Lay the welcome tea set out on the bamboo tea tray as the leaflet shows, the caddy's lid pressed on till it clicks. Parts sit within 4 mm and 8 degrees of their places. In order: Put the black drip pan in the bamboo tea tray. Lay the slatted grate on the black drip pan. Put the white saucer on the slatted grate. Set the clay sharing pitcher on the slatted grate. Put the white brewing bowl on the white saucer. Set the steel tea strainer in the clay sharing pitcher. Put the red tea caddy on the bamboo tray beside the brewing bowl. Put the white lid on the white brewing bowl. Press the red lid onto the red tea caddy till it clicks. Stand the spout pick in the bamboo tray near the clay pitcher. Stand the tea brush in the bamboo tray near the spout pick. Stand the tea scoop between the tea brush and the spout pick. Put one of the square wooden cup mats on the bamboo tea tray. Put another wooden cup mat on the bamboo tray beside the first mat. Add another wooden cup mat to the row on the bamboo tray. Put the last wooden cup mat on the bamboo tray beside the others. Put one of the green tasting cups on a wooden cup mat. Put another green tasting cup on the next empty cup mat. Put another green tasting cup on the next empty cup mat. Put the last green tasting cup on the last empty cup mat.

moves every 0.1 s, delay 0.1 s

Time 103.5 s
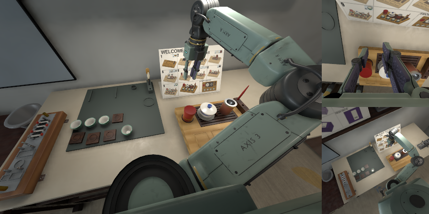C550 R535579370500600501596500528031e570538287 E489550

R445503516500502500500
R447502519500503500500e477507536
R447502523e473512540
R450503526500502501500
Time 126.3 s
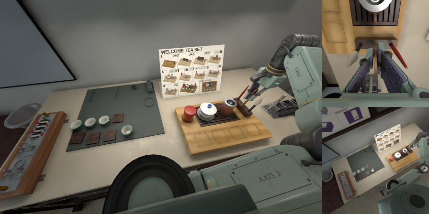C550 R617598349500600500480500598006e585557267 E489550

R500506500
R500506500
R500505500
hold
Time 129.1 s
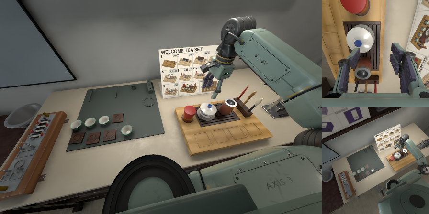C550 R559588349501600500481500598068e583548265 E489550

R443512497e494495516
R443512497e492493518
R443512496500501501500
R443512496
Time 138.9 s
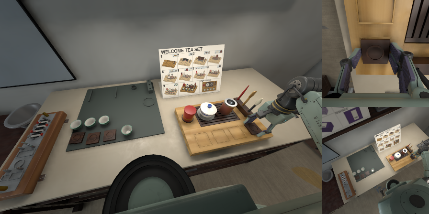C550 R617617316500600500479500598067e587566231 E489550

R500494500
R500484500
R496470500
R489460500
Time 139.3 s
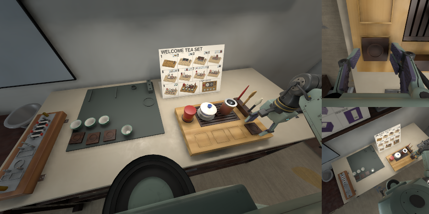C550 R617613316500600500479500598067e587564231 E489550

R477458500
R464464499
R454471500
R448479500
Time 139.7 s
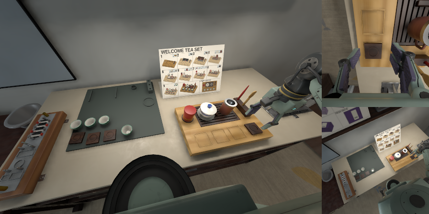C550 R606597315501600500479500598067e585556230 E489550

R445486501
R443492502
R443496503
R443499503e497488503
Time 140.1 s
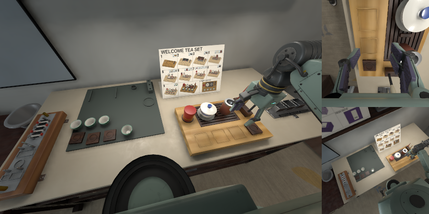C550 R584591316501600500479500598067e583551228 E489550

R443501503e498489506
R442502503e499490510
R441504504e500492514
R443505504e499489517
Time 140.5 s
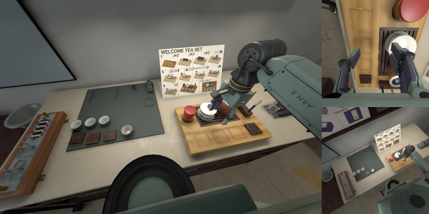C550 R561592317501600500479500598067e583547230 E489550

R443506504
R442506504
R443506503e504503535
R442506503e503503540
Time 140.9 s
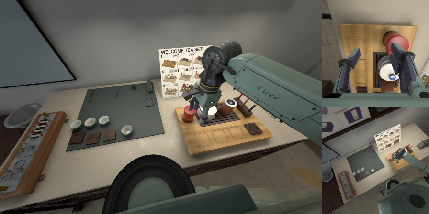C550 R538594318501600500479500598067e582542238 E489550

R443506503e499498542
R443505502e497499548
R442506501e494501553
R443506501e491506558
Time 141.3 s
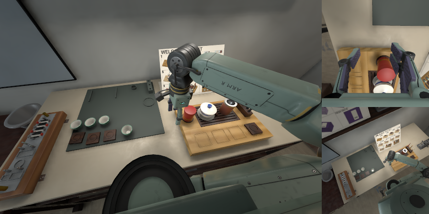C550 R515596319501600500479500598067e582542256 E489550

R442506500e485502559
R443505499e481506561
R443506497e474502560
R443506496e469507562
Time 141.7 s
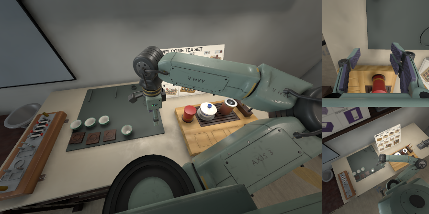C550 R491598318501600500479500598067e575542280 E489550

R444506495e463503557
R444506494e458508557
R444506493e453502550
R443507491e449505548
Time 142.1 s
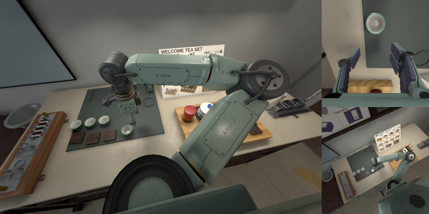C550 R468601316501600500479500598067e560544304 E489550

R444511490e446507543
R446515489e446506536
R452520488e450502527
R461525489
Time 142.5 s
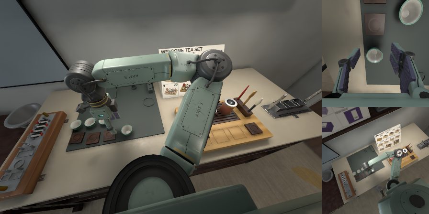C550 R446606311501600499479501598067e538545322 E489550

R474528492
R486526497
R495517500
hold
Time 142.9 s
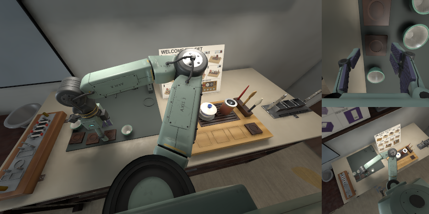C550 R436616308501600500479501598067e524547328 E489550

hold
hold
R501508500500501500500
R501516501
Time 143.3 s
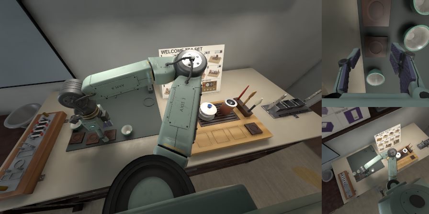C550 R436617308500600500479500598067e524548329 E489550

R500519501500501500500
R500515501
R500508500
hold
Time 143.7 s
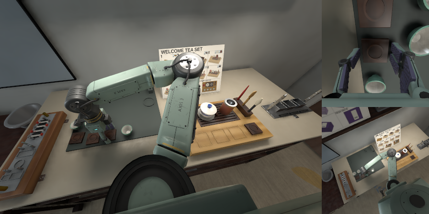C550 R436624309500600500480500598067e523551330 E489550

hold
R500500500500500500485
hold
hold
hold
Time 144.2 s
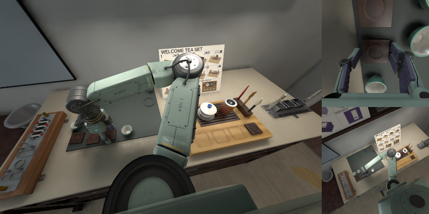C550 R436625309500600500480500598062e523551330 E489550

hold
hold
R500500500500500500493
hold
hold
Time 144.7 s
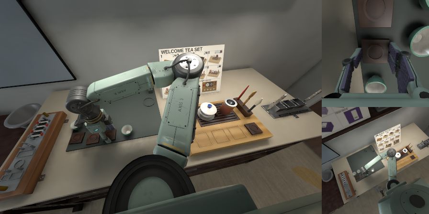C550 R436625309500600500480500598057e523551330 E489550

R500500500500500500504
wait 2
R501489500
R504478501
R512466504
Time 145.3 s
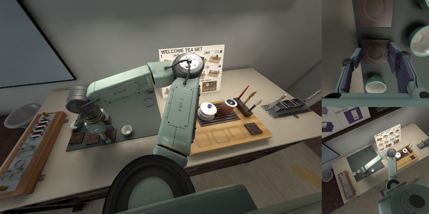C550 R436623308500600500480500598057e524550330 E489550

R521461506
R533460509
R542466510
R550471512
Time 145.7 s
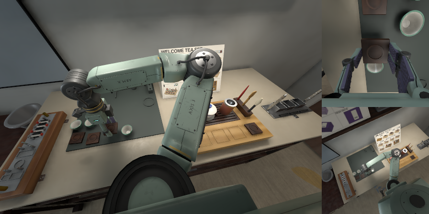C550 R444608311499600500480500598057e534545324 E489550

R553477512
R554483511
R556486510
R558488509
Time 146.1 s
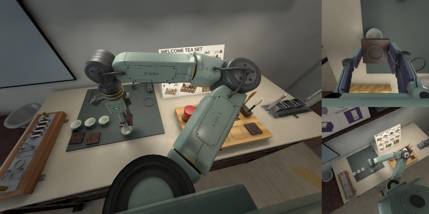C550 R465598316499600500480500598057e555547311 E489550

R558491508e542506451
R558493507e538501446
R560494506e534495439
R559495505e528500442
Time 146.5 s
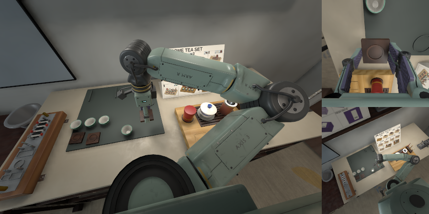C550 R488594319499600500480500598057e573551292 E489550

R558496504e521497442
R559496503e516493439
R558496501e511493443
R559496500e509501449
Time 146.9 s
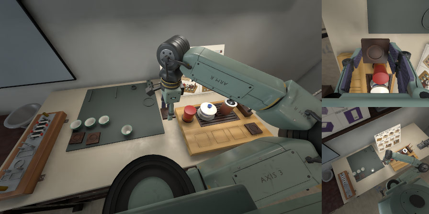C550 R512592321499600500480500598057e583550268 E489550

R558497499e504497452
R559498497e501497454
R558498495e497491457
R558499495e497497463
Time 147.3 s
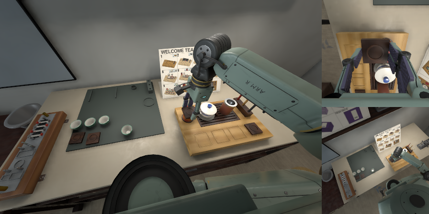C550 R537591321499600500480500598057e585550247 E489550

R558500494e499505470
R557503492e497504473
R558505491e495497473
R558509489e497504478
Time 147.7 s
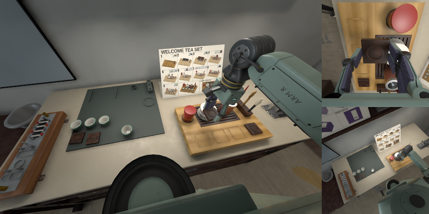C550 R560591318499600500480500598057e584550234 E489550

R555513489500499499500e505528487
R552521489e510551493
R548527489e510560499
R539535490e507562501
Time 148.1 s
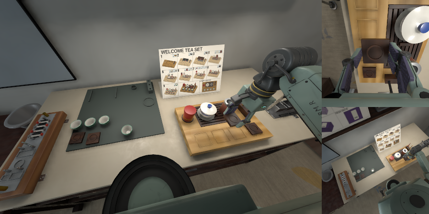C550 R583596314499600500479500598057e585560227 E489550

R527539493e502554500
R513535497e500540502
R505526499e499528502
R500512501e499513500
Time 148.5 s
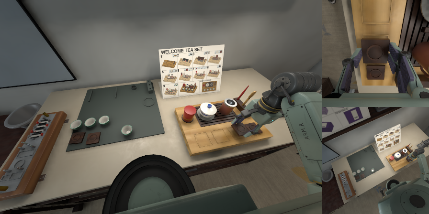C550 R595610310500600500479500598057e587581227 E489550

R499505501
hold
hold
R500504501
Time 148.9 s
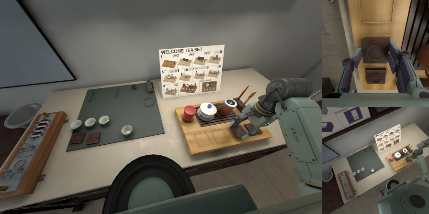C550 R596614311500600500479500598057e587585227 E489550

R500507501
R499509501e499510500
R499507501e499513501
R500504500
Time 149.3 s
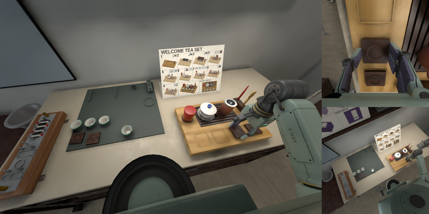C550 R595616311500600500479500598057e586587227 E489550

hold
R500502500
hold
R500500500
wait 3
R500500500500500500510
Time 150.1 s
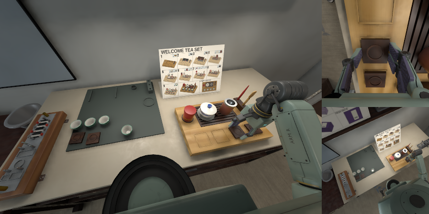C550 R595617311500600500479500598057e586588227 E489550

hold
hold
hold
hold
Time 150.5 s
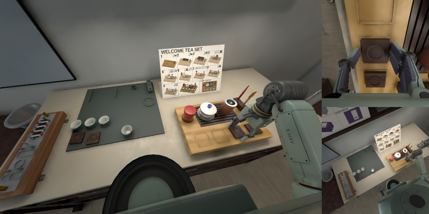C550 R595617311500600500479500598067e586588227 E489550

R500491500e501490499
R499480500e502474498
R493467502e503460498
R485458505e500446498
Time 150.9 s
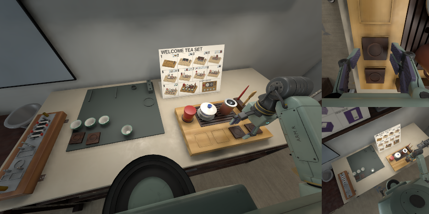C550 R595611311500600500479500598067e587584227 E489550

R471458509e498445502
R459465511e494443503
R450477512e490443503
R445485512e491454508
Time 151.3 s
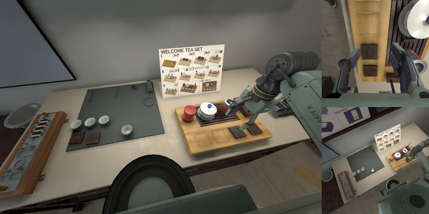C550 R582596315501600500479500598067e586562228 E489550

R442491512e495472514
R441496512e499485519
R442500510e500489521
R440501508e501492526
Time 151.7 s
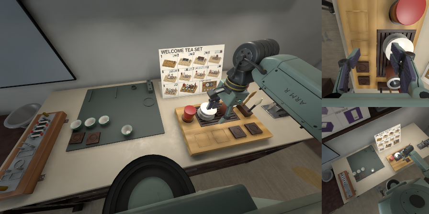C550 R559593319501600500479501598067e583548233 E489550

R440503507e502496530
R441505506
R441507505
R441507503e496492538
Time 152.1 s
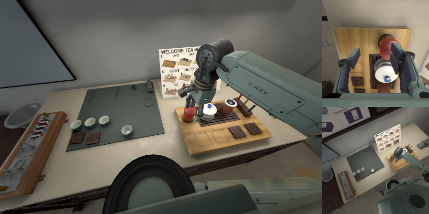C550 R534594322501600500479501598067e583544245 E489550

R442507502e498502544
R441507501e496506551
R441508500e492508556
R440508498e486506558
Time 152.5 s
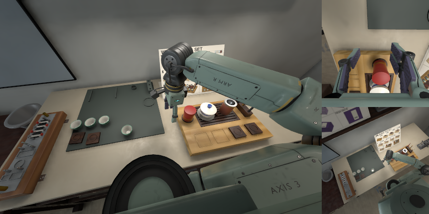C550 R510597322501600500479500598067e581542263 E489550

R441508497e481507560
R443508496e475500555
R441508494e468499557
R442507493e464506558
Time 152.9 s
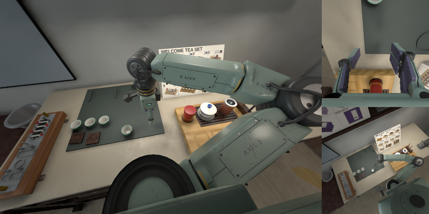C550 R486600320501600500479501598067e572543287 E489550

R442507492e459506555
R442508492e454503550
R441507490e448506549
R442507489e446503542
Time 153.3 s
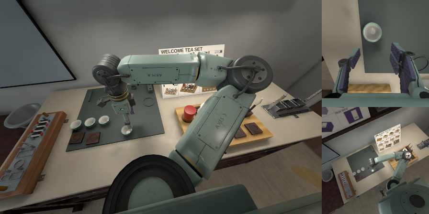C550 R462603317501600500479501598067e555544310 E489550

R443507488e444504536
R443507487e440510534
R442508485e438510529
R444510485
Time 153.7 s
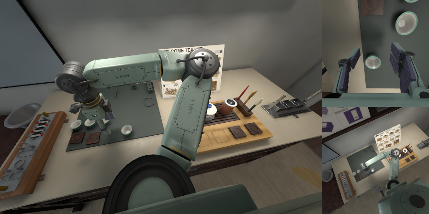C550 R439606311501600499479501598067e531546326 E489550

R449514485
R455519486
R470522491
R484521495
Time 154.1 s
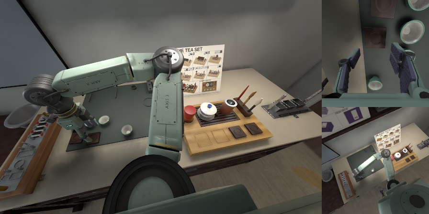C550 R419613305501600500479501598067e507547332 E489550

R495514499
hold
hold
hold
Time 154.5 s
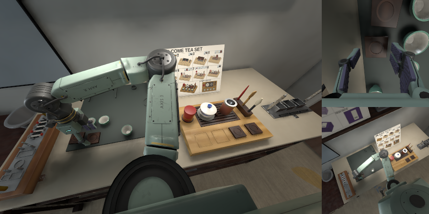C550 R417617304500600500479500598067e502549333 E489550

hold
R500508501
R501516502
R501519501
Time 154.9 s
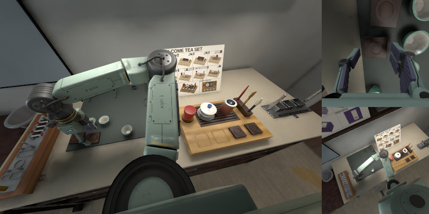C550 R417619304500600500479500598067e502550333 E489550

R500515501
R500509500
hold
hold
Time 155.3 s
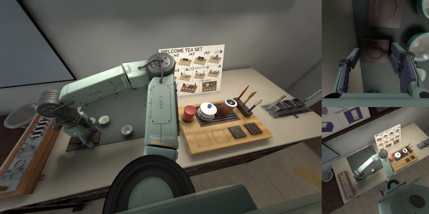C550 R417625305500600500479500598067e502553334 E489550

R500499500501500500485
hold
hold
hold
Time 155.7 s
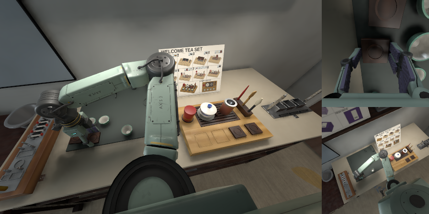C550 R417624305500600500479500598058e501552334 E489550

hold
hold
R500500500500500500493
hold
hold
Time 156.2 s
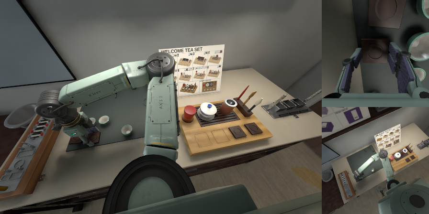C550 R417624305500600500479500598057e501552334 E489550

R500500500500500500504
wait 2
R500490500
R500479500
R500474500
R500479500
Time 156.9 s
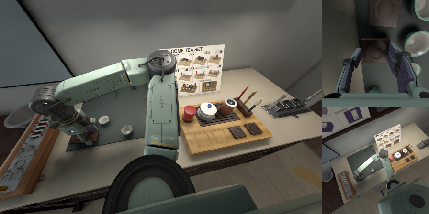C550 R417619305500600501479499598057e502550333 E489550

R500487500
hold
hold
hold
B496500500
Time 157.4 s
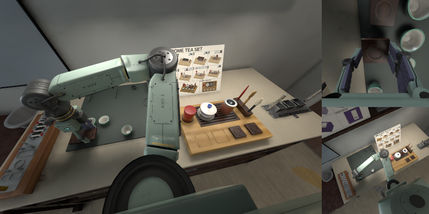C550 R417614305500600501479500598057e503548332 E489550

B483500500
B467500500
B455500500
B455500501
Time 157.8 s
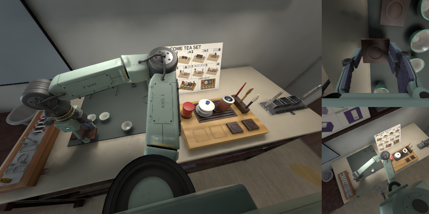C550 R417615304500600500479500598057e502548335 E489550

B465500501
B483500500
R500501501499500500500
hold
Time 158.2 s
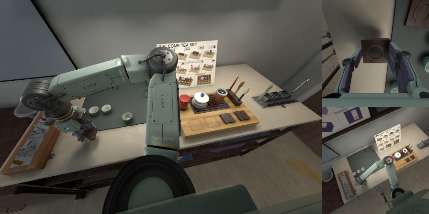C550 R417614305500600501479499598057e502548333 E489550

hold
hold
hold
hold
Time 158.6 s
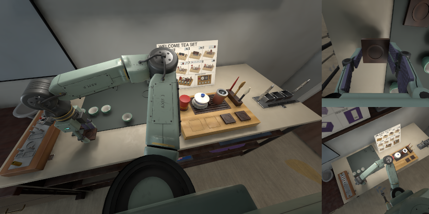C550 R417614305500600500479500598057e503548333 E489550

R506493502
R514487503
R529486507
R542492510
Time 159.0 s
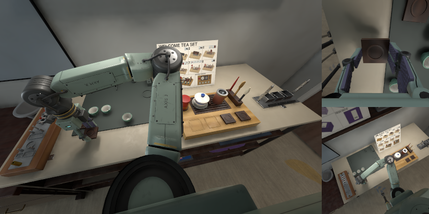C550 R420611305500600500479500598057e506547332 E489550

R551496513
R555498513
R556499513
R557500512
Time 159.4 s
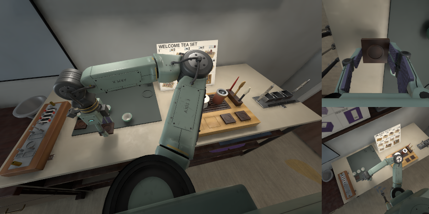C550 R441610310499600500479500598057e527548328 E489550

R557500512
R557500511
R557500510
R557500510
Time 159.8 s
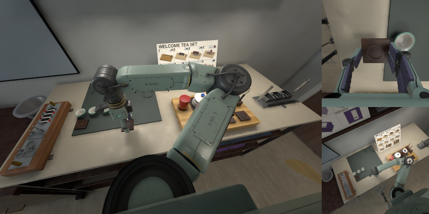C550 R464609315499600500479500598057e552553316 E489550

R558500510
R557500509
R557500508
R557500508e532503444
